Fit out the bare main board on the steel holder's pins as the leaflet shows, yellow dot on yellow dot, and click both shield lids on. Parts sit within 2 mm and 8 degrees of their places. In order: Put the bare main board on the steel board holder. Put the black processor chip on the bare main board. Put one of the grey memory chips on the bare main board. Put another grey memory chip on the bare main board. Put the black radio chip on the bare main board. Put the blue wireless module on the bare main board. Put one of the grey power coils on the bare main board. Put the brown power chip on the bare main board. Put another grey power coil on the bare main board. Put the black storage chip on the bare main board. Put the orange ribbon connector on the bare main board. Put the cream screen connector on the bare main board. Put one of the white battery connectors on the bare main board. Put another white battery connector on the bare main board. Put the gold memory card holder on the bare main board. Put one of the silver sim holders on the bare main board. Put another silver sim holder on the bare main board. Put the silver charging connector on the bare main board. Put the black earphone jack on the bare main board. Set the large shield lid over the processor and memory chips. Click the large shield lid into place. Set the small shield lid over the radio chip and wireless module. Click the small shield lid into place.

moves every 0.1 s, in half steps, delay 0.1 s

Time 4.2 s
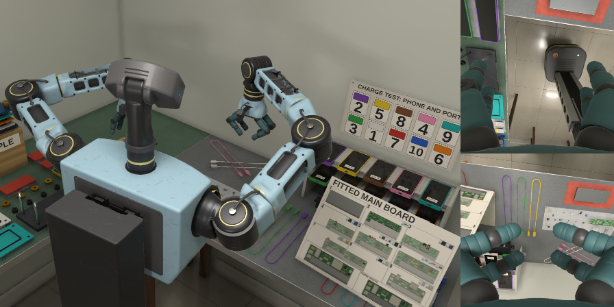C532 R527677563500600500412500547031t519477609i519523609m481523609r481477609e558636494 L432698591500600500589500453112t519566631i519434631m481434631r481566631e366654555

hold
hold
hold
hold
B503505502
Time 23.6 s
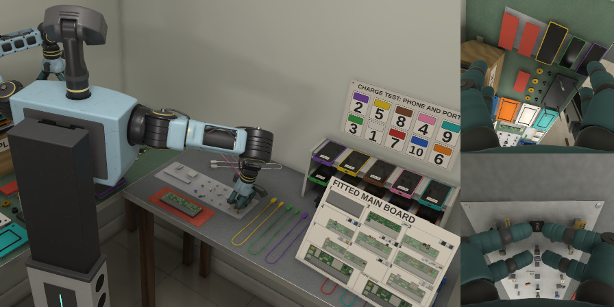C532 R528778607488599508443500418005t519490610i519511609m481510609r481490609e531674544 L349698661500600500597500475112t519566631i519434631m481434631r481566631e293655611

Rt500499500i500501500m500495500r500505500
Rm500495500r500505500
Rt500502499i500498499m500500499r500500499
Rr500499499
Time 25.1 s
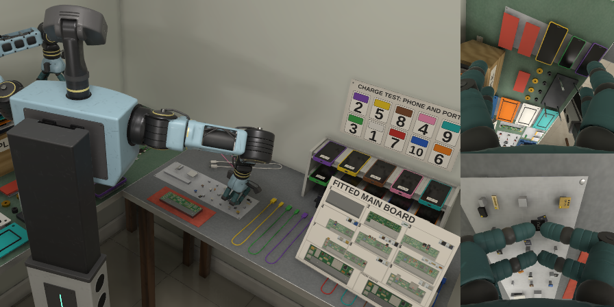C532 R518773606489599508442500418004t519491610i519511610m481508609r481492608e531672541 L350698661500600500597500475112t519566631i519434631m481434631r481566631e293655611

R366486490e499500526
R364488490
R364494488
R370496488
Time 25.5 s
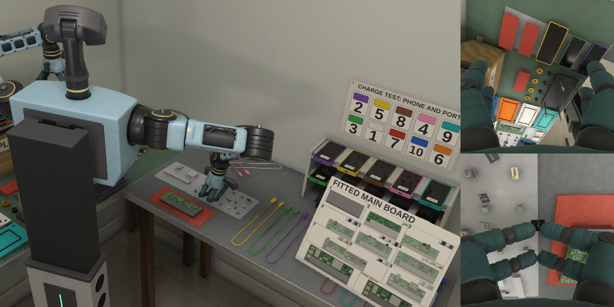C532 R496771605489599508443500418004t519491610i519511610m481508609r481492608e531673546 L349698661500600500597500475112t519566631i519434631m481434631r481566631e293655611

R390500489
R412502492
R438504494
R460502495
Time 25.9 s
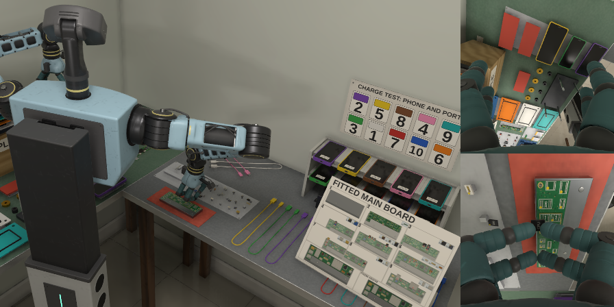C532 R478771604489599508443500418004t519491610i519511610m481508609r481492608e529676553 L349698661500600500597500475112t519566631i519434631m481434631r481566631e293655611

R480502497
R492500498
hold
hold
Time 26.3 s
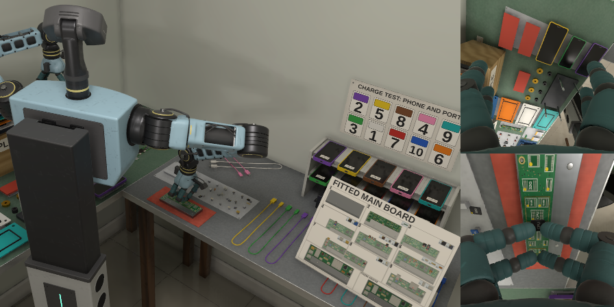C532 R474771604489599508442500418004t519491610i519511610m481508609r481492608e529677555 L349698661500600500597500475112t519566631i519434631m481434631r481566631e293655611

hold
hold
hold
R502500498
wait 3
R500510498
R500520498
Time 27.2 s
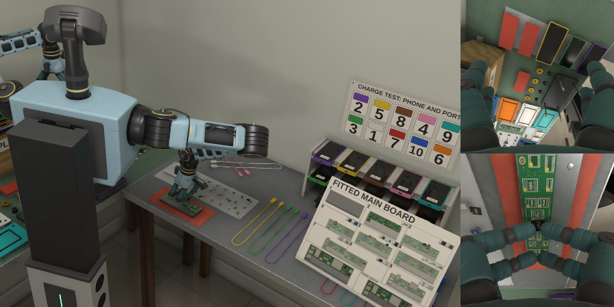C532 R475772604489599508443500418004t519491610i519511610m481508609r481492608e529677555 L349698661500600500597500475112t519566631i519434631m481434631r481566631e293655611

R500526498
R500524498
R500516498
R500510498t500501499
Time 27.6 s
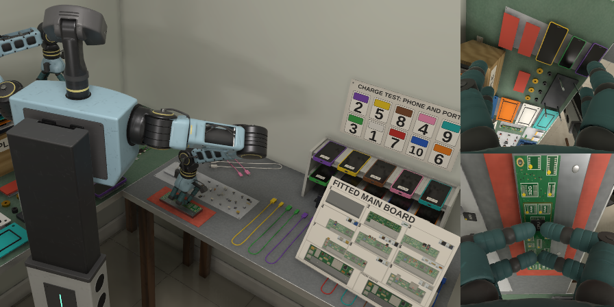C532 R475776604489599508443500418004t519491610i519511610m481508609r481492608e528679557 L349698661500600500597500475112t519566631i519434631m481434631r481566631e293655611

Rt500501500i500499500
R500502498t500499500i500501500m500501500r500499500
Rt500497500i500503500m500503500r500497500
hold
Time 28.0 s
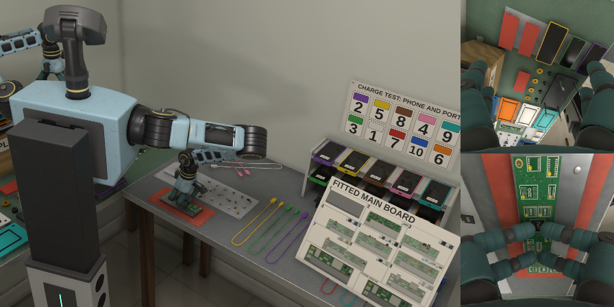C532 R475776604489599508443500418005t519490610i519511610m481508609r481491608e528679557 L349698661500600500597500475112t519566631i519434631m481434631r481566631e293655611

hold
Ri500503501
Rt500499500
hold
Rt500499500i500502501
Ri500502501
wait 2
R498494498
R500488498
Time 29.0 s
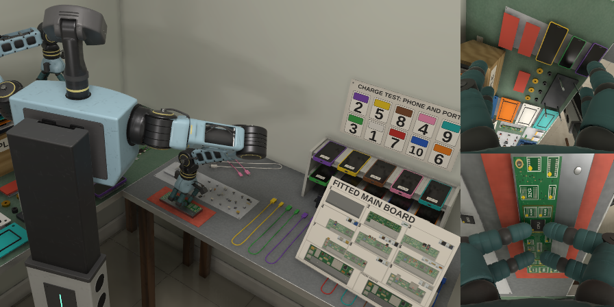C532 R475776604489599508443500418010t519487609i519514610m481511609r481489608e528679557 L349698661500600500597500475112t519566631i519434631m481434631r481566631e293655611

R510482502500498500500i500501501m500501500
R526478507500496500500t500501500i500498500r500499500
R554482515500492500500i500498499
R579486522500488500500i500497499
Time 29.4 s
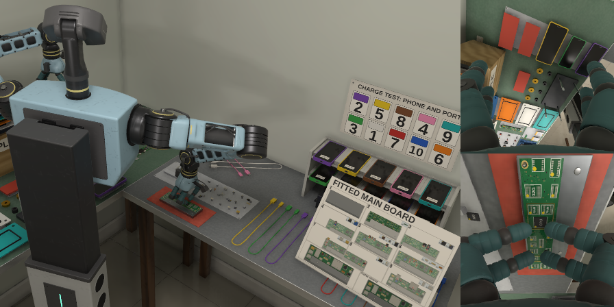C532 R477774605488599508444500417011t519487609i519514610m481511609r481489608e529677554 L349698661500600500597500475112t519566631i519434631m481434631r481566631e293655611

R603494531500486500500
R617498535500486500500e504482486
R623504537500488500500e502488496
R619508535500488498500r500500501e500494504
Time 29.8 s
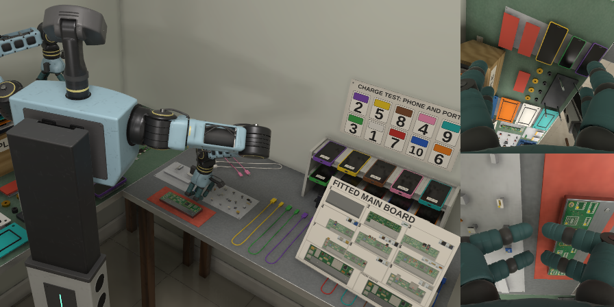C532 R494773610487599506450499413008t519488609i519512610m481512609r481488609e530674551 L349698661500600500597500475112t519566631i519434631m481434631r481566631e293655611

R601510529502488498500e500496508
R579510524502490498500e498502514
R556508516502492498500
R536506509
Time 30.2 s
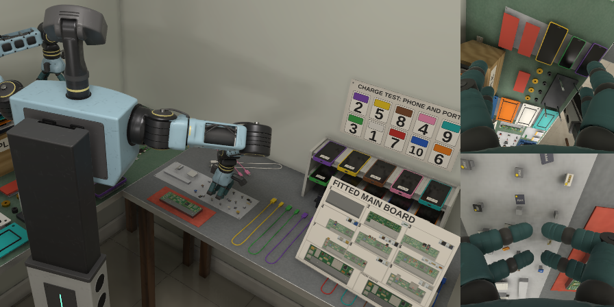C532 R511774615487599506456500410008t519488609i519512610m481512609r481488609e530674552 L349698661500600500597500475112t519566631i519434631m481434631r481566631e293655611

R518502502500496498500
hold
hold
hold
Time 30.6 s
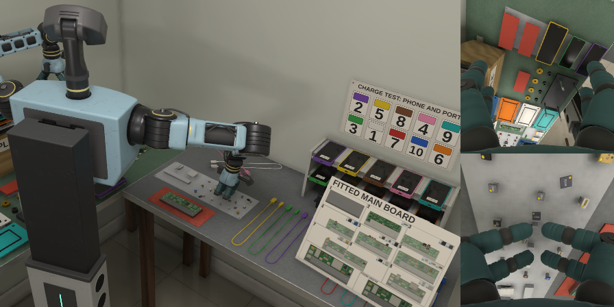C532 R514775616488599506458500409008t519488609i519512610m481512609r481488609e530674552 L349698661500600500597500475112t519566631i519434631m481434631r481566631e293655611

R498512500500502500500
R498524500500504500500
R498530500
R498526500
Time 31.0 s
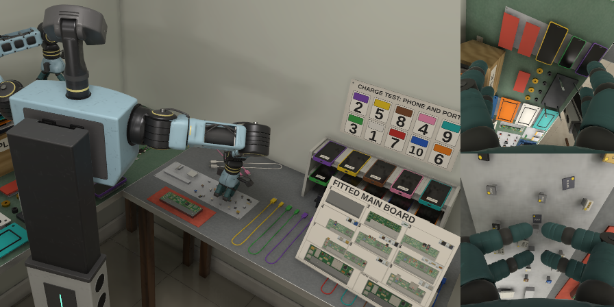C532 R514778616488599506457500410008t519488609i519512610m481512609r481488609e529675554 L349698661500600500597500475112t519566631i519434631m481434631r481566631e293655611

R500516500502502500500
R500510498
hold
R500504496
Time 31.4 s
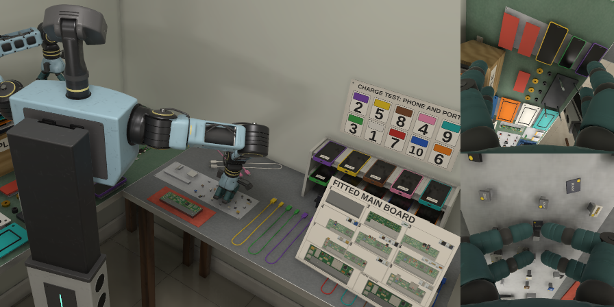C532 R514780616488599506456500410007t519488609i519511609m481512609r481488609e529676555 L349698661500600500597500475112t519566631i519434631m481434631r481566631e293655611

hold
Rt500505500i500495500m500495500r500505499
hold
Rr500505500
Rt500500501i500500501m500495500r500505500
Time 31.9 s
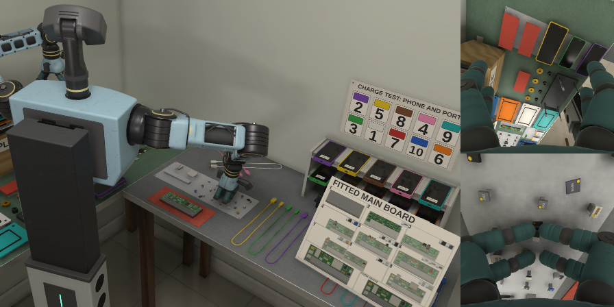C532 R514780616488599506456500410000t519492609i519509609m481508609r481492609e529676555 L349698661500600500597500475112t519566631i519434631m481434631r481566631e293655611

Ri500499500m500500499r500499500
Rt500500499m500501499r500499499
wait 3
R500496498
R500490498
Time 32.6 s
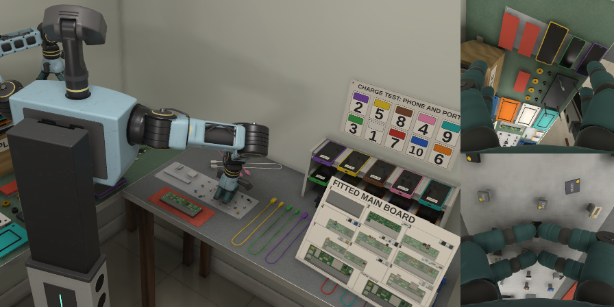C532 R514780616488599506456500410001t519491608i519508608m481508608r481492608e529676555 L349698661500600500597500475112t519566631i519434631m481434631r481566631e293655611

R496480498500498500500t500501500
R494474496500496500500
R488474492500486500500i500500499
R484480488500474500500
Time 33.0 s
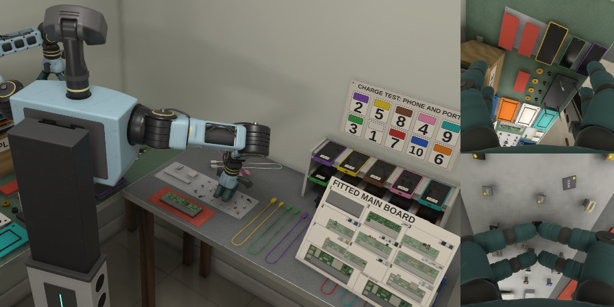C532 R513777616488599506458500409001t519492609i519508609m481508608r481492608e530675553 L349698661500600500597500475112t519566631i519434631m481434631r481566631e293655611

R478484485500464500500i500499499
R472486483500458500500
R467486479500456500500
R463486477500454502500
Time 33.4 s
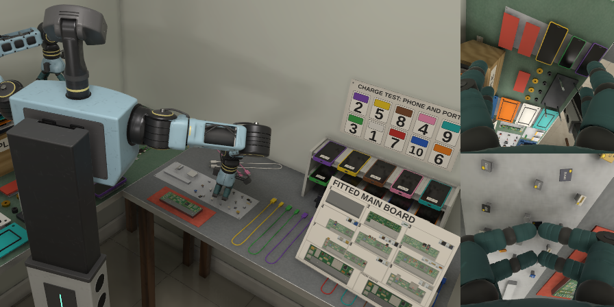C532 R509774613487599503480501402001t519492609i519509609m481508608r481492608e530674551 L349698661500600500597500475112t519566631i519434631m481434631r481566631e293655611

R459488475498454502500
R457488475500454500500
R455490473500454500500
R453490471500454500500
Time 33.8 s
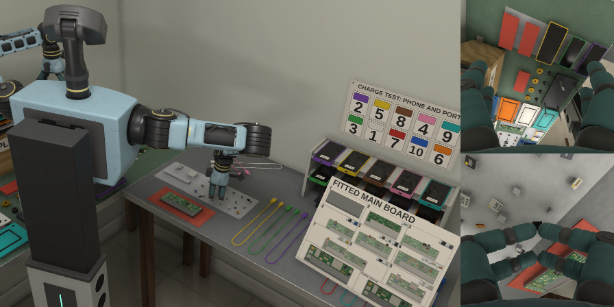C532 R502772609487599500507500400001t519492609i519509609m481508608r481492608e530674550 L349698661500600500597500475112t519566631i519434631m481434631r481566631e293655611

R451492471500454500500
R451492471498454500500
R451494473500454502500e500494512
R451494473500454502500e498496518
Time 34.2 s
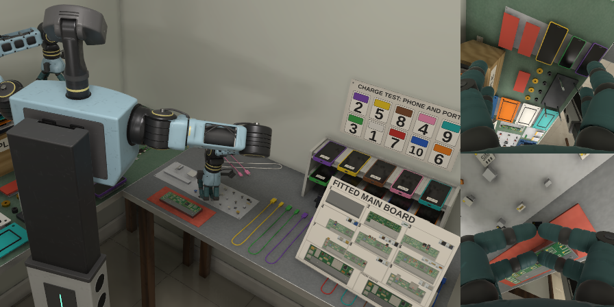C532 R494771605487599496533500406001t519492609i519509609m481508608r481492608e530674551 L349698661500600500597500475112t519566631i519434631m481434631r481566631e293655611

R453496473500454502500e498500516
R455496473498454500500
R459498473498454500500
R461498475500454500500
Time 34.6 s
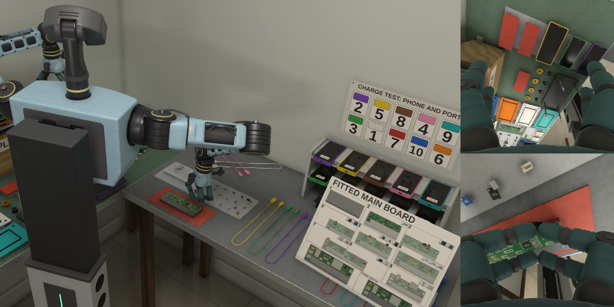C532 R486771600489599492557500418001t519492609i519509609m481508608r481492608e530674553 L349698661500600500597500475112t519566631i519434631m481434631r481566631e293655611

R467500477500456500500
R471502479500458502500
R476502483500464502500
R484502488500472500500
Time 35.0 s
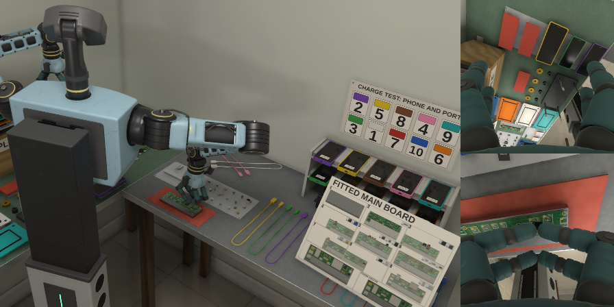C532 R481771597491599489576500435001t519492609i519509609m481508608r481492608e529674555 L349698661500600500597500475112t519566631i519434631m481434631r481566631e293655611

R490502492500480500500
R494502494500488500500
hold
R498500498500496500500
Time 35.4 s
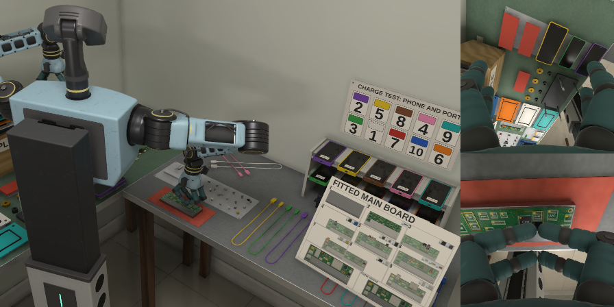C532 R480771596492599489581500442001t519492609i519509609m481508608r481492608e529675556 L349698661500600500597500475112t519566631i519434631m481434631r481566631e293655611

hold
hold
hold
R500508498
R500516496
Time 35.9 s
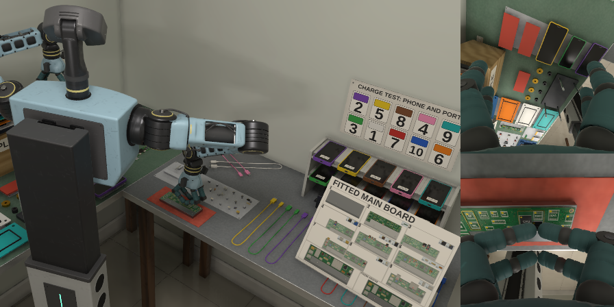C532 R480771596492599488582500443001t519492609i519509609m481508608r481492608e529675557 L349698661500600500597500475112t519566631i519434631m481434631r481566631e293655611

R500522496
R500522496
R500518498
R500512498
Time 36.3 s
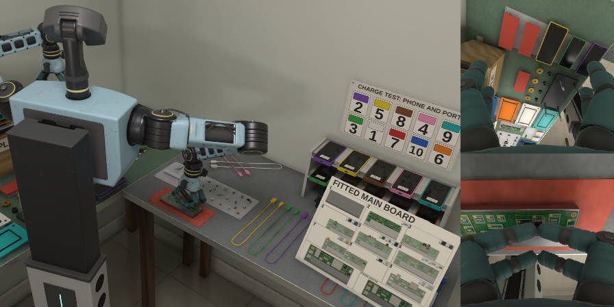C532 R480775596492599488582500443001t519492609i519509609m481508608r481492608e528676558 L349698661500600500597500475112t519566631i519434631m481434631r481566631e293655611

Ri500499500
Rt500499500i500501500m500501500r500499500
hold
hold
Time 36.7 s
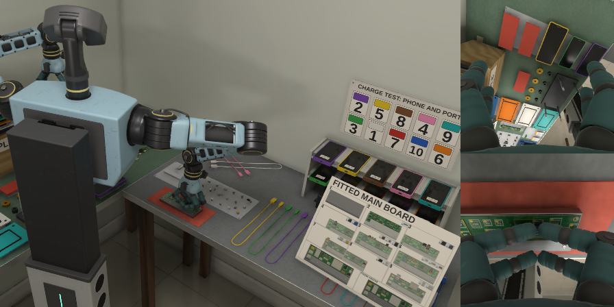C532 R480776596492599488582500443001t519491609i519509609m481508608r481492608e528677559 L349698661500600500597500475112t519566631i519434631m481434631r481566631e293655611

Rt500499500i500501500m500501500r500499500
R500496498
R500490498
R502486498500502500500m500501500
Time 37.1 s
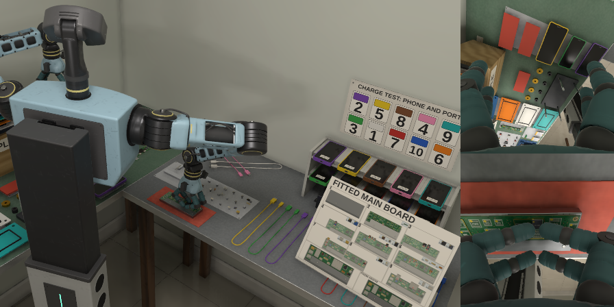C532 R480776596492599488582500443003t519490609i519510609m481509608r481491608e528677558 L349698661500600500597500475112t519566631i519434631m481434631r481566631e293655611

R506484500500506500500
R510484502498514502500m500501500
R516486502496524504500
R524488505494534506500
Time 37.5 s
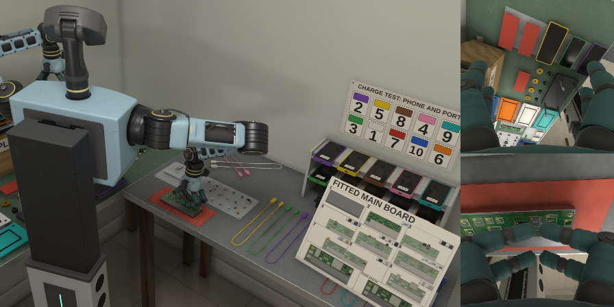C532 R481773596490599488578500437004t519490609i519510609m481510608r481491608e529675556 L349698661500600500597500475112t519566631i519434631m481434631r481566631e293655611

R532490507494540506500
R542492509494544506500
R550494509494546508500
R556494510496546508500
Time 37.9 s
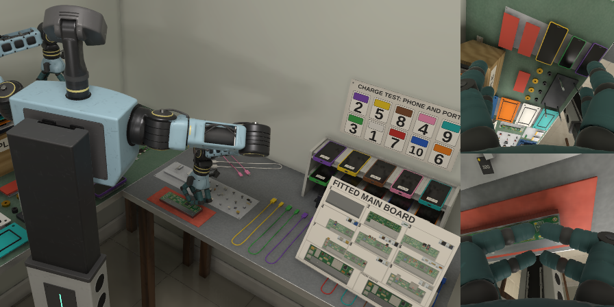C532 R487772598484598487560500420004t519490609i519510609m481510608r481491608e530674551 L349698661500600500597500475112t519566631i519434631m481434631r481566631e293655611

R560496510496546510500m500500501
R564498510496546508500
R568500512496546510500
R568502512496546508500
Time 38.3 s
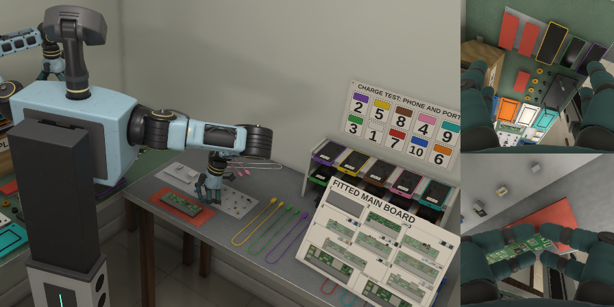C532 R498771600475596490537500407004t519490609i519510609m481510609r481491608e531673546 L349698661500600500597500475112t519566631i519434631m481434631r481566631e293655611

R568504510498546510500r500499501
R566504510498546508500
R566504510500546510500
R560504512500546510500
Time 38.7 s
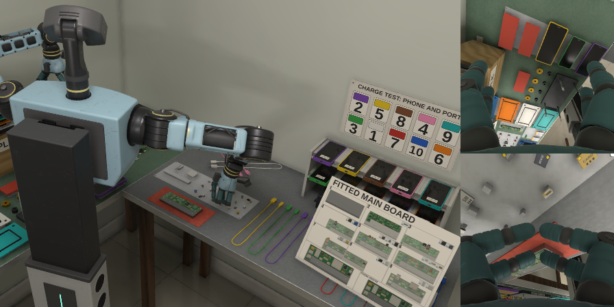C532 R509772602468595497510500401004t519490609i519510609m481510609r481490609e531673543 L349698661500600500597500475112t519566631i519434631m481434631r481566631e293655611

R556506510502546508500
R546506509502540508500
R536504505502534506500
R524502503500526504500
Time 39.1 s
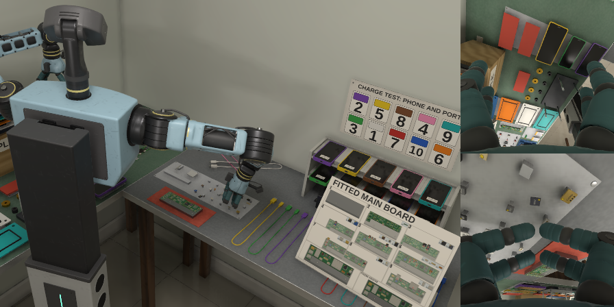C532 R517773604463593505486500401004t519490609i519510609m481510609r481490609e531673542 L350698661500600500597500475112t519566631i519434631m481434631r481566631e293655611

R514500502500518502500
R506500500500510502500
R502500500
hold
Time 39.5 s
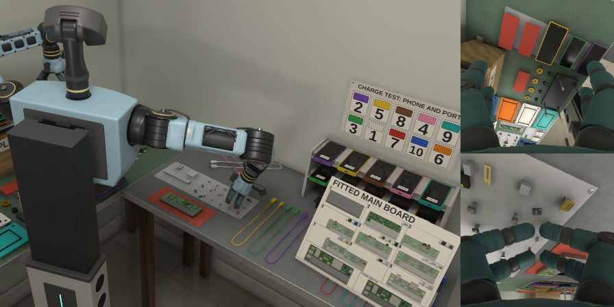C532 R519773605462592508478500403004t519490609i519510609m481510609r481490609e531673542 L349698661500600500597500475112t519566631i519434631m481434631r481566631e293655611

hold
hold
R498512498e500498512
R496524498
R496528500500502498500
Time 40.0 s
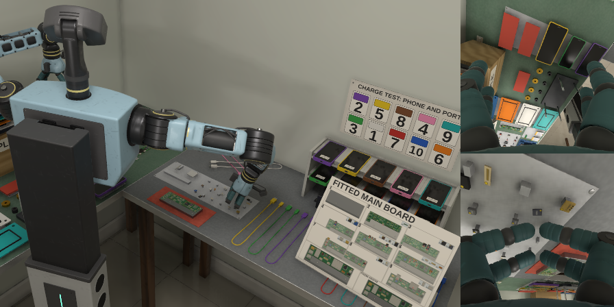C532 R519774605462592508478500402004t519490609i519510609m481510609r481490609e531673543 L349698661500600500597500475112t519566631i519434631m481434631r481566631e293655611

R498526498
R500518498
R500512498
R498504498
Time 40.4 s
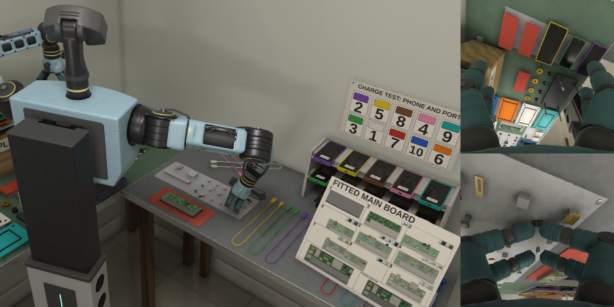C532 R519779605462592509477500403003t519490609i519510609m481510609r481490609e530675545 L350698661500600500597500475112t519566631i519434631m481434631r481566631e293655611

hold
Rt500499501
Rt500504501i500496501m500495500r500505500
hold
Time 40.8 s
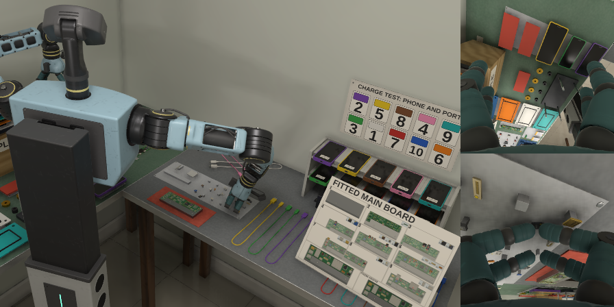C532 R519779605463592509477500403003t519491608i519509608m481510609r481490609e530675545 L349698661500600500597500475112t519566631i519434631m481434631r481566631e293655611

Rt500504501i500496501m500495500r500505500
R498504498t500500499i500499499m500500499r500500499
hold
hold
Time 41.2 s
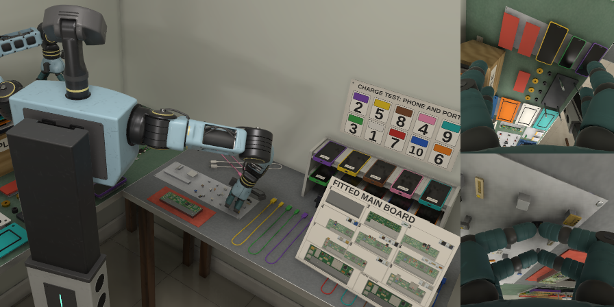C532 R519779605463592509477500403001t519491609i519509609m481507610r481493610e530675545 L349698661500600500597500475112t519566631i519434631m481434631r481566631e293655611

hold
hold
hold
hold
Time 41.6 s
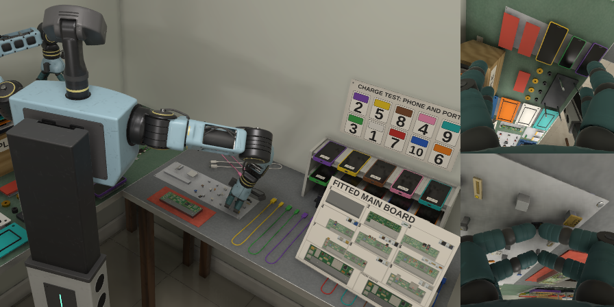C532 R519779605463592509477500403002t519491608i519509608m481508609r481493609e530675545 L349698661500600500597500475112t519566631i519434631m481434631r481566631e293655611

R498496498
R498490498
R496480498502498502500
R494474498502494502500
R492476494500486500500
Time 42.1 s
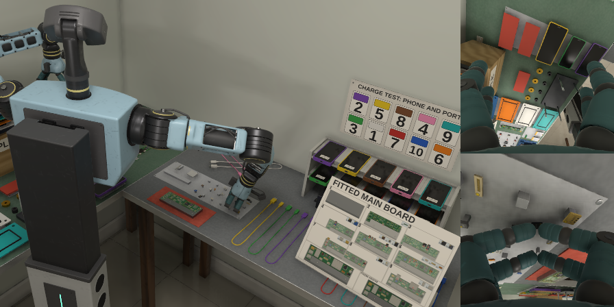C532 R519777605462592509477500403002t519491609i519509609m481508609r481493609e531674544 L350698661500600500597500475112t519566631i519434631m481434631r481566631e293655611

R490484492500474500500
R488488492500464500500
R486492492500458500500
R484492492500456500500
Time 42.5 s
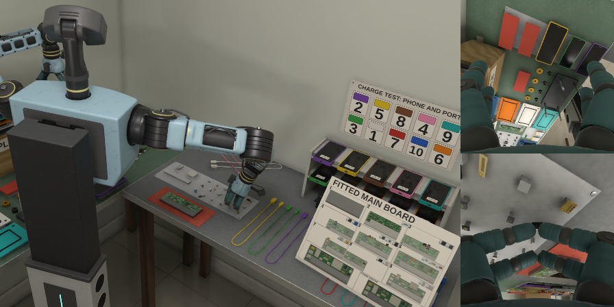C532 R517774603461592503492500400002t519491609i519509609m481508609r481493609e531674544 L349698661500600500597500475112t519566631i519434631m481434631r481566631e293655611

R484492490500454500500
R482492490500454500500
R480492489500454500500
R478492489498454500500
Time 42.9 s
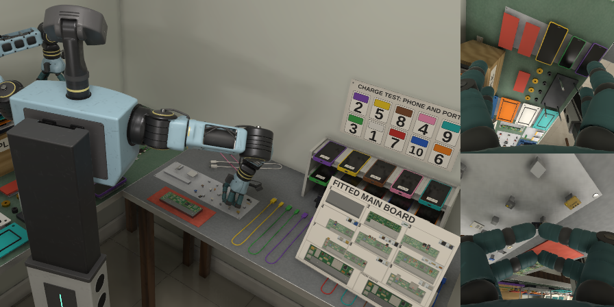C532 R515773602462592493519501402002t519491609i519509609m481508609r481493609e530674547 L349698661500600500597500475112t519566631i519434631m481434631r481566631e293655611

R478492489498454500500
R478492489498454500500
R478492489500454500500
R476492489500454500500e497498522
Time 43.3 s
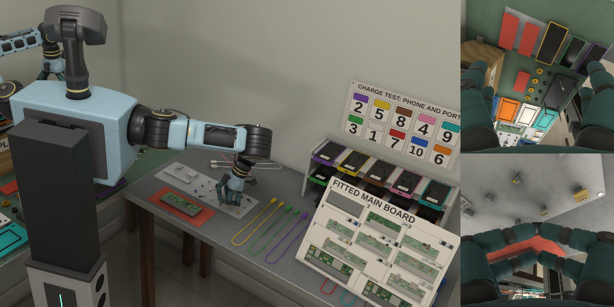C532 R511772600465592483544500410002t519491609i519509609m481508609r481493609e530674549 L349698661500600500597500475112t519566631i519434631m481434631r481566631e293655611

R476494489500454500500e497498524
R476494489500454500500e497496524
R474494487500454502500
R474494489500454500500
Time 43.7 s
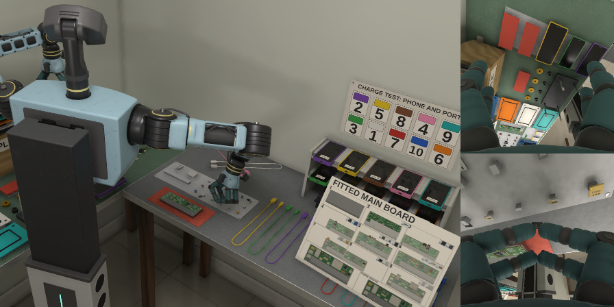C532 R508771598471592474567500426002t519491609i519509609m481508609r481493609e530673552 L349698661500600500597500475112t519566631i519434631m481434631r481566631e293655611

R474494489500454500500
R474494489500456500500
R474494489498456500500
R474496491498454500500
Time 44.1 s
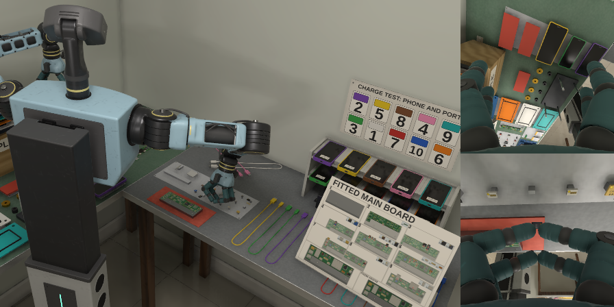C532 R504770597479592468584500446002t519491609i519509609m481508609r481493609e529674555 L349698661500600500597500475112t519566631i519434631m481434631r481566631e293655611

R474496491500454500500
R474496491500454500500
R474496491500454500500
R474498491500454500500
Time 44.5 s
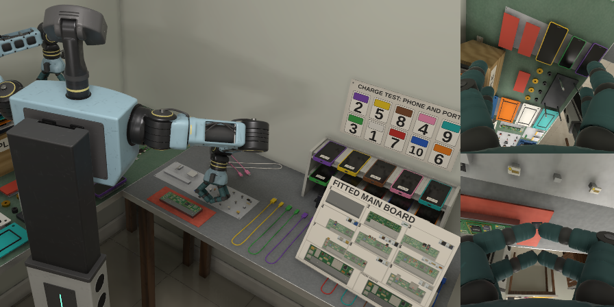C532 R500770595489592463595500470002t519491609i519509609m481508609r481493609e529674558 L349698661500600500597500475112t519566631i519434631m481434631r481566631e293655611

R474498493500454500500
R474498493500454500500
R474496493500454502500e491500528
R476498493500456500500e491496530
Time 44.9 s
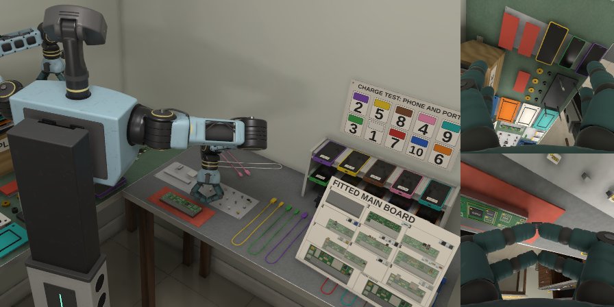C532 R495769594499592461600500497002t519491609i519509609m481508609r481493609e528675562 L349698661500600500597500475112t519566631i519434631m481434631r481566631e293655611

R478498493500456500500
R478498495500456500500
R478498495500454500500
R478498497500454500500
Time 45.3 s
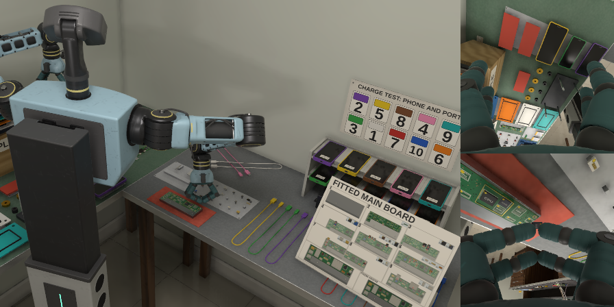C532 R492769594509592462597500523002t519491609i519509609m481508609r481493609e526674567 L349698661500600500597500475112t519566631i519434631m481434631r481566631e293655611

R480500497500454500500
R480500497500454500500
R482500498500454500500
R482500498500454500500
